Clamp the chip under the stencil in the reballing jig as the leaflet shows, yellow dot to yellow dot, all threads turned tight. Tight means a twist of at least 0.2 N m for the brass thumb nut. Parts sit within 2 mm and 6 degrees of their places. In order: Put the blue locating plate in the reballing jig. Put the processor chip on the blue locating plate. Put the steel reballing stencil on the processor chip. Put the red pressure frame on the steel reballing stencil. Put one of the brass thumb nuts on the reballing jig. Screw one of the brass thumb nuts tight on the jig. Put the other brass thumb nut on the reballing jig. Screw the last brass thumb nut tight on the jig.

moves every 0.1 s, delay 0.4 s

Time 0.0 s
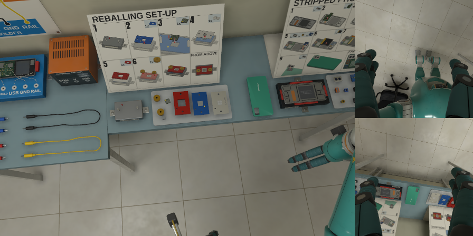C574 R592683284500600499406500467126t500425646i512574647m488574647e581658218 L504680230500600500595499532126t500575645i512426647m488426647e469657173

hold
B502501501
B508503503
B517507506
B526511510
B534514513
B541517516
B548520518
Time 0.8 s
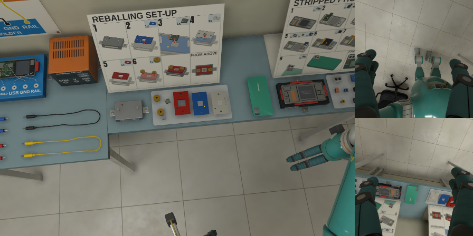C574 R590683285500600500406500466126t500425646i512574647m488574647e580658219 L502680231500600500594500533126t500575645i512426647m488426647e468657174

B553522521
B557524522
B561526524
B563527525
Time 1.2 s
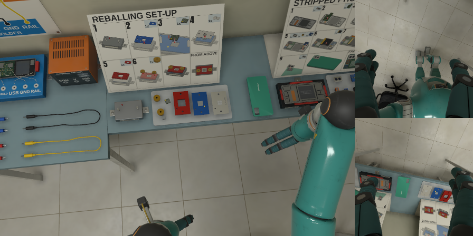C574 R572683297500600500407500462126t500425646i512574647m488574647e566658230 L487680240500600500593500537126t500575645i512426647m488426647e456657180

B565527525
B565527525
B563527524
B561526524
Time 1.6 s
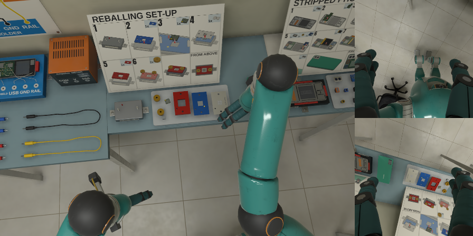C574 R542683316500600500410500456126t500425646i512574647m488574647e542658247 L461680253500600500590500543126t500575645i512426647m488426647e436657191

B558524523
B553522521
B548520519
B542517516
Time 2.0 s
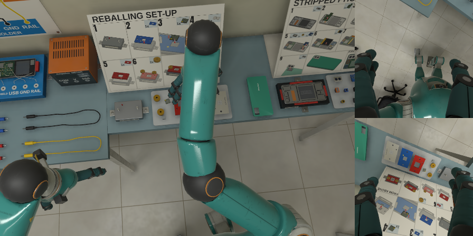C574 R508683335500600499414500450126t500425646i512574647m488574647e513658266 L432680265500600500587499550126t500575645i512426647m488426647e411657202

B535514513
B527511510
B519508508
B511505505
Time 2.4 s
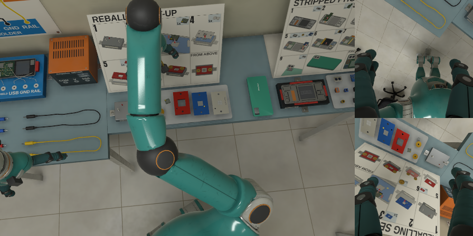C574 R479683347501600499417500444126t500425646i512574647m488574647e488658279 L407681273501600500583499555126t500575645i512426647m488426647e390657209

hold
hold
hold
hold
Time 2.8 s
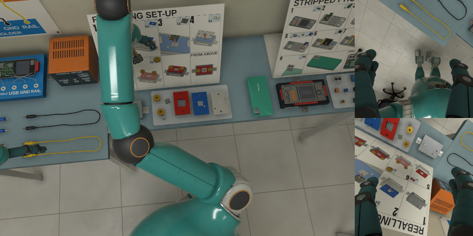C574 R465683353501600499419500442126t500425646i512574647m488574647e474658286 L396681277501600500582499557126t500575645i512426647m488426647e379657212

hold
hold
hold
R507504499t500503500i500497500m500497500
